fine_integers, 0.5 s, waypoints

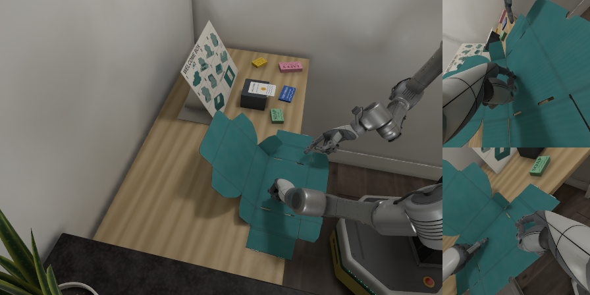R 508 4 864, 47 76 -44, 52 -65 -56, 0, tips 27 85 102, 31 118 131, 6 44 70, -11 41 63. L 679 167 794, 40 -2 -92, -3 100 -4, 0, tips 27 -85 102, 29 -120 130, 5 -44 70, -11 -40 63. Base. Camera 818 811 1806, 5 -66 -75, -100 -7 0
50784,372,86377,-21220,-3666,-8928,0,2722,8546,10210,3109,11823,13145,558,4354,7043,-1086,4098,6323,67939,16686,79400,-543,27291,-401,0,2726,-8546,10165,2852,-12025,13012,532,-4390,6995,-1083,-4042,6312,0,0,0

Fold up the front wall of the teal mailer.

41436,9650,80044,-24634,-8991,-11089,0,2683,8561,10232,3100,11787,13152,600,4315,6960,-1079,4020,6321,67677,17021,78506,-415,27413,328,0,2745,-8554,10278,3837,-10902,13380,554,-4361,6980,-1099,-4030,6299,-6,6,1
